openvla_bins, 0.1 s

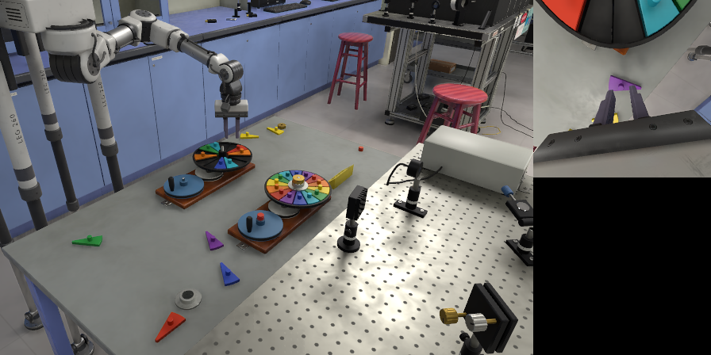R -122 -151 1469, -3 86 52, -100 2 -9, 26. Base. Camera 693, 2 -85 -52

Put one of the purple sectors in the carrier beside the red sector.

128 129 129 128 128 128 60 128 128 128
